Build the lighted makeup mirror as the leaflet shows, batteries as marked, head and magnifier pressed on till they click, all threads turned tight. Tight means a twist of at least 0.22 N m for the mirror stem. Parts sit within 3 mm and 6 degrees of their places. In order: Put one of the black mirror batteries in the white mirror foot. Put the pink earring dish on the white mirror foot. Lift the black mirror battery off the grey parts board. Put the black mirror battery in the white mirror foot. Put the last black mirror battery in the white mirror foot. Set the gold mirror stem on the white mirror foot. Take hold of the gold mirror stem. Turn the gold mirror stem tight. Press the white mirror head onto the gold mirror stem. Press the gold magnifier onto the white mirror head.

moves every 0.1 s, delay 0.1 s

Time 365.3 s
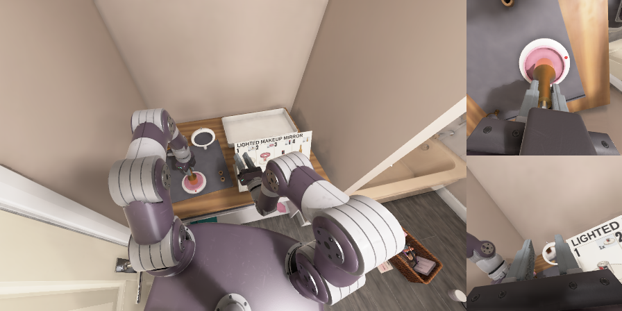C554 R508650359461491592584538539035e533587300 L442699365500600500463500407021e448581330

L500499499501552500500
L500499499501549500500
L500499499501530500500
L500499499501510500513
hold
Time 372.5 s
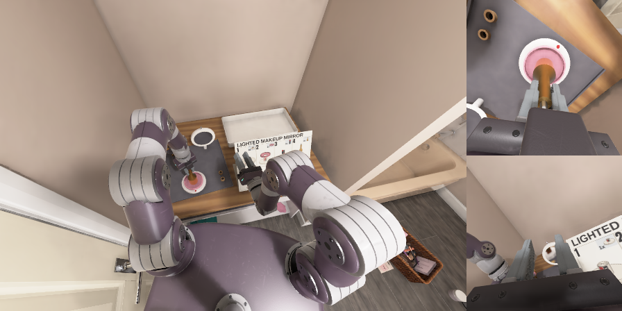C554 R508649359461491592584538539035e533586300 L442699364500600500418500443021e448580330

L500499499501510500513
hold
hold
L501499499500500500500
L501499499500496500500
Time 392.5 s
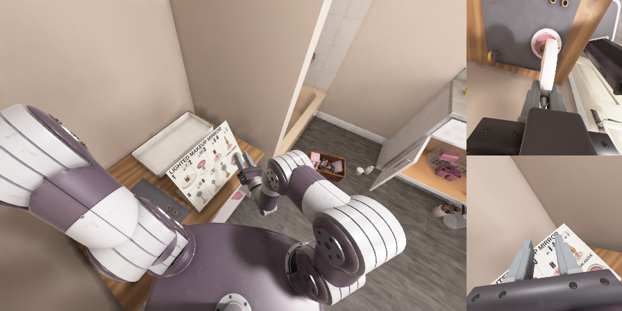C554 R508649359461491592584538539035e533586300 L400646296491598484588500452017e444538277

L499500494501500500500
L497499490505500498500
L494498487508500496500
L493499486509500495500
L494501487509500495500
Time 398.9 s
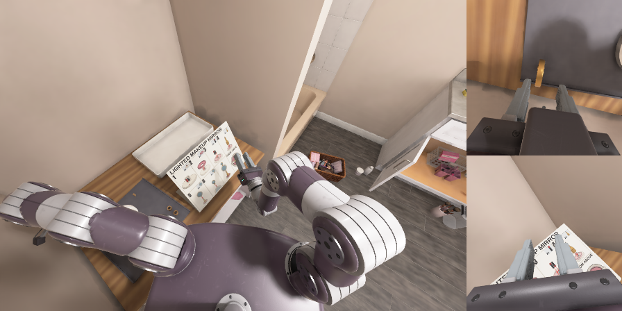C554 R508650359461491592584538539035e534587300 L335706296500600500585500448044e384599285

L498522503
L501522500
Re499500499 L502517499e496514501
L502509499
hold
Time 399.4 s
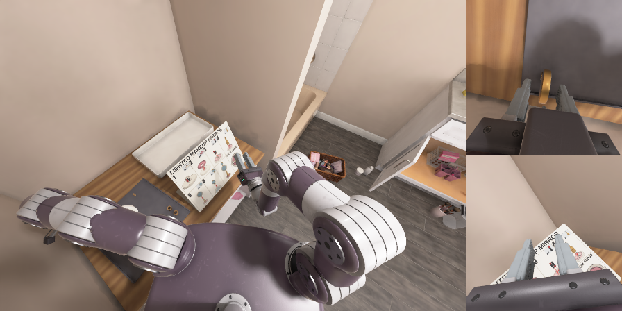C554 R508650359461491592584538539035e534587300 L334717298501600500585499447044e383610287

hold
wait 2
L501499499500500500460
L501499499500500500460
L501499500500500500470
hold
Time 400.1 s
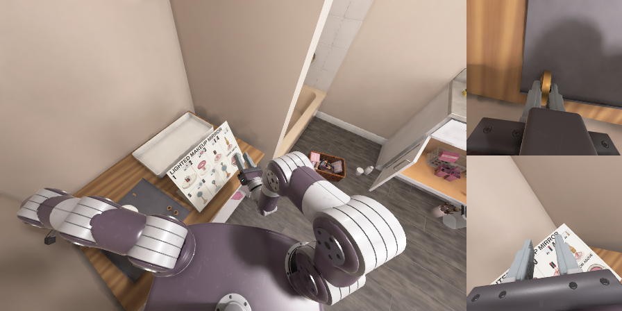C554 R508650359461491592584538539035e534587300 L334717298500600500585500447011e383611287

hold
L501499499
hold
hold
L501485499
L503470499500500501500
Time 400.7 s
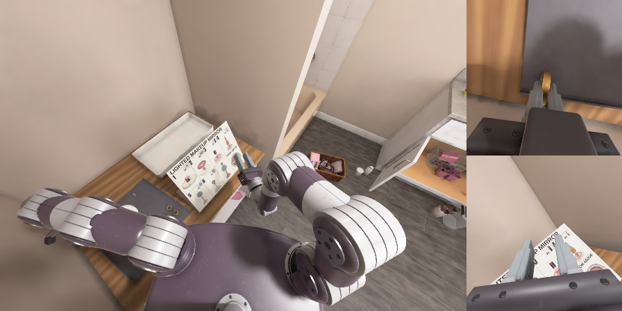C554 R508650359461491592584538539035e534587300 L334718298500600500585500447011e383611287

L512461500
L523458501501499502500
L529456502501499503500
L532455501500499502500
L533455501500499501500
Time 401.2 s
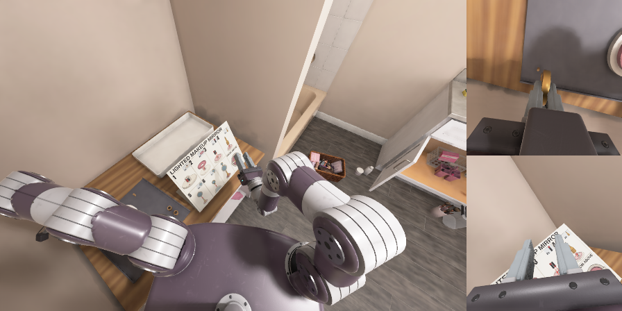C554 R509650359461491592584538539035e534587300 L340700298496600501585504448011e388586287

L533456500500499502500
L533457499499499502500
L533457499499499502500
L533457499499499502500
L534457499499500502500
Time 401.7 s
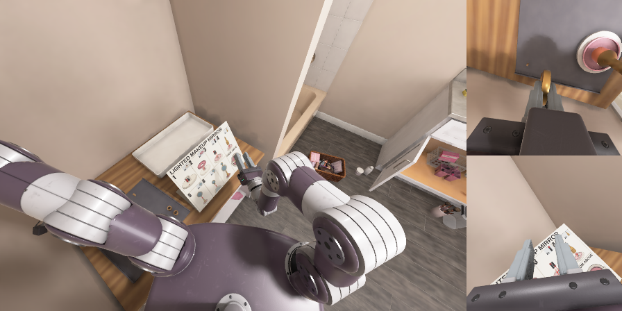C554 R508650359461491592584538539035e534587300 L359674299490599501586509450011e405560286

L534457499499500502500
L535457498499500502500
L535458497499500502500
L535458497499500501500
L535459497498500501500
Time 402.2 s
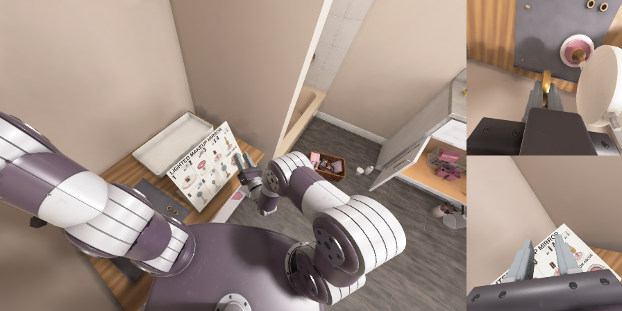C554 R508650359461491592584538539035e534587300 L377651299484599499585514450011e429541281

L535459495498500502500
L536460493498501502500
L536463491498500501500
L531473488498498501500
L524484487
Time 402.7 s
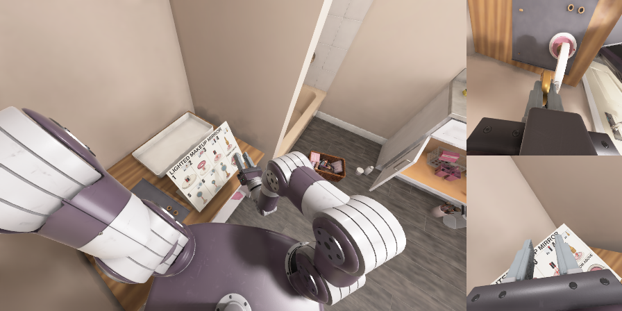C554 R508650359461491592584538539035e533587300 L395629297479598496585516449011e456533269

L513493492499499500500
L504498497
hold
hold
hold
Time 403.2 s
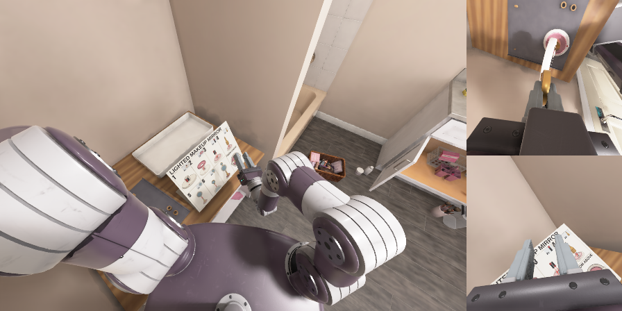C554 R508650359461491592584538539035e534587300 L402625293478597494586516451011e464532264

hold
hold
hold
hold
L495501493
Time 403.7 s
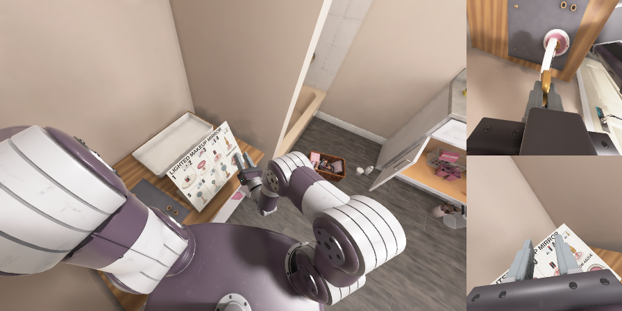C554 R508650359461491592584538539035e533587300 L402625293478597494585516451011e464532264

L491503488e497497504
L494503490e496496504
L498503496500500501500
L500503499
L500502500
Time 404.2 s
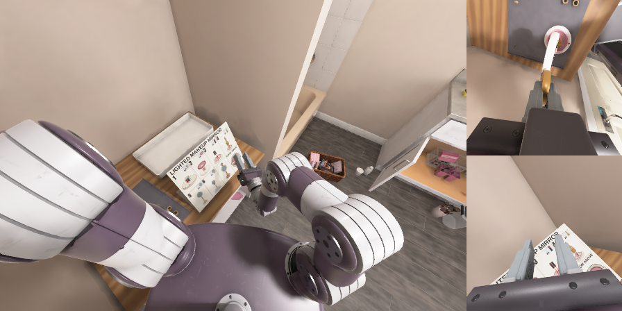C554 R508651359461491592584538539035e533588300 L399628290478597494585516451011e462532265

L499501499
L497501498501500499500
L496501498502499494500
L495500498503500489500
L494501499503500487500
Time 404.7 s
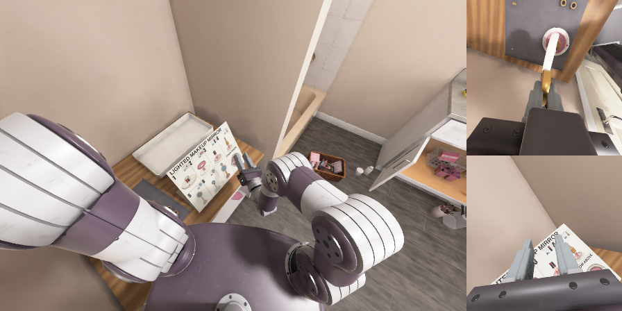C554 R508650359461491592584538539035e533588300 L397629289484599496587512452011e459532267

L495502499503500488500
L498502499503500493500
L501500499501500498500
L502499499500500500500
hold
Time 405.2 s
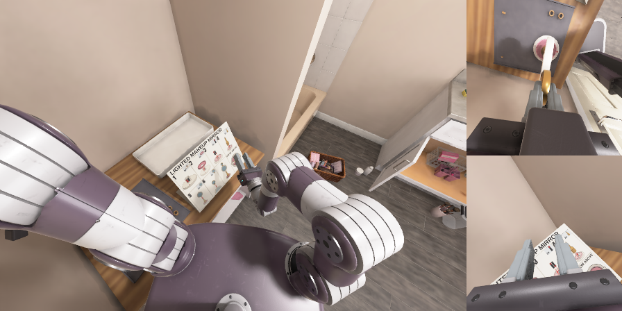C554 R508650359461491592584538539035e534588300 L396630289499600500588501452011e451532270

hold
L501503500
L501507500
L501508499
L501510499
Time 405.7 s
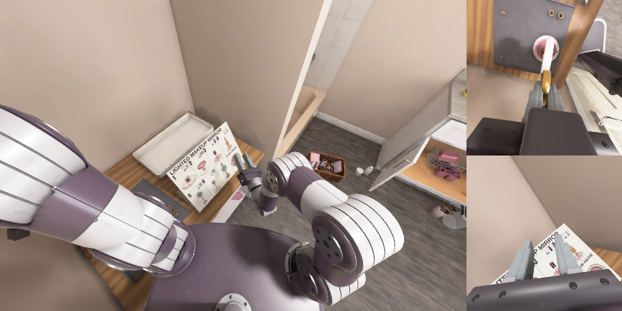C554 R508651359461491592584538539035e533588300 L395631289499600500587501452011e449532271

L500510500
hold
L500505501
L500500500
hold
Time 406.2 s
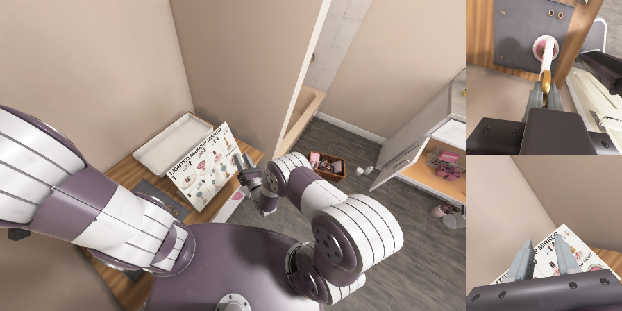C554 R508651359461491592584538539035e533588301 L395631289499600500587501452011e449532271

L500499500e498497500
hold
hold
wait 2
L501500499
L500500498
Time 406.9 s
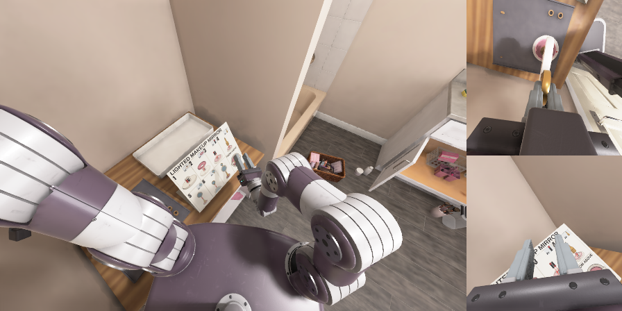C554 R508651359461491592584538539035e533589300 L396632289499600500588500452011e449533271

hold
L500500499500500500534
hold
L501500499
hold
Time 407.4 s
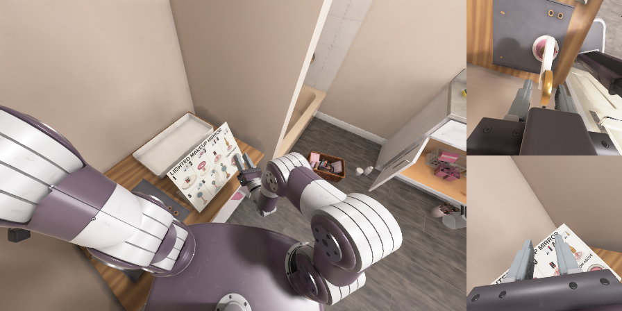C554 R508651359461491592584538539035e533589300 L395632289500600500588500452045e448533271

L502497499
L502488499
L502479499
L508477497
L516479494
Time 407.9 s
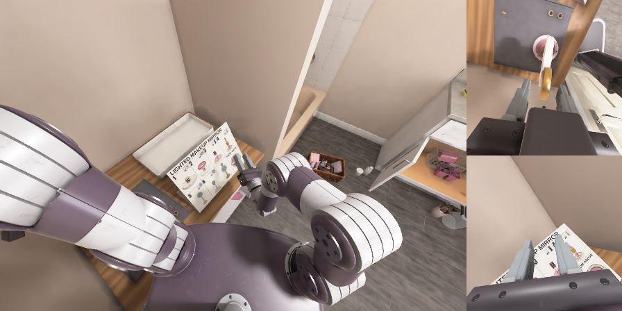C554 R508651359461491592584538539035e533589300 L396628288499600500588501452045e452532270

L527487490
L535494487
L532498489
L523499492
L512500496
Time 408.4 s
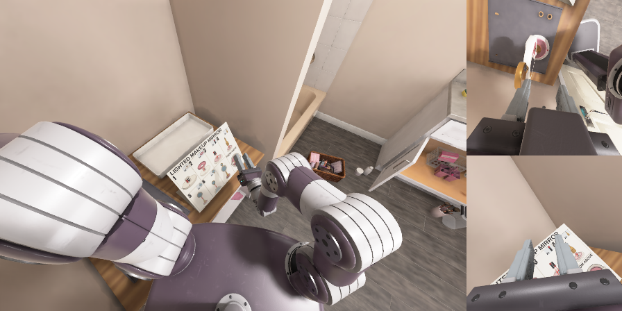C554 R508651359461491592584538539035e533589301 L409621284499600501588501452045e468532264

hold
L500500499
hold
hold
hold
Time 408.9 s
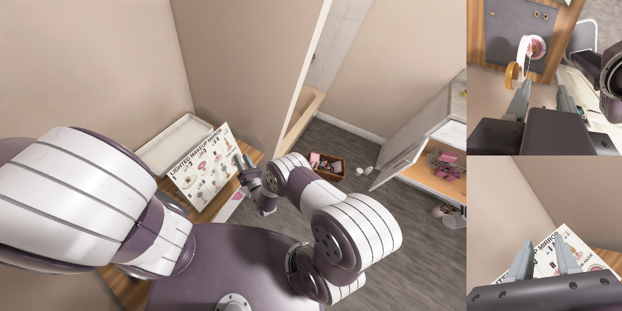C554 R508651359461491592584538539035e533589300 L412621283499600500588501452045e471532263

hold
hold
hold
hold
hold
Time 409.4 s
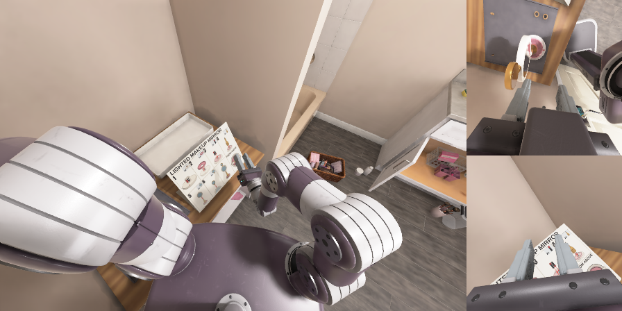C554 R508651359461491592584538539035e533589300 L412621283499600500588501452045e471532263

hold
hold
hold
hold
hold
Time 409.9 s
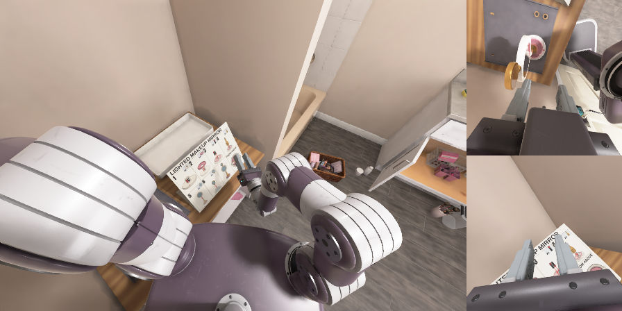C554 R508651359461491592584538539035e533589301 L412621283499600500588501452045e471532263

done
